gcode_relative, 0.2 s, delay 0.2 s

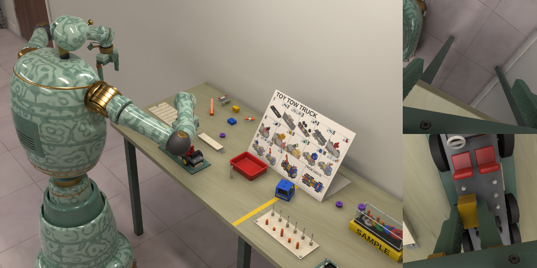R 389 -350 63, 0 0 -100, -98 18 0, 19. L 478 244 151, 0 0 -100, 98 19 0, 110. Base. Camera -928 -1593 1410, 61 54 -58, 66 -75 0

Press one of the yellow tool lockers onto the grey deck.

T1 G91 G1 X-0.7 Y-0.3 Z0.5 A0.0 B0.0 C0.0 S33.8
